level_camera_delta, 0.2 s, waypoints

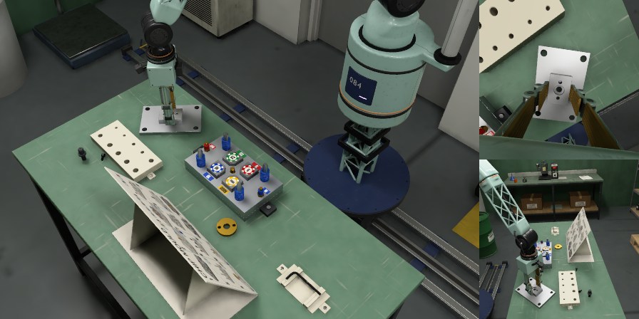R -254 1157 1246, 0 100 0, -3 0 100, 55. Base. Camera 1198, -1 75 66, 100 1 0

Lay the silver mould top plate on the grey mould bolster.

R499495500500500500490 B500500500
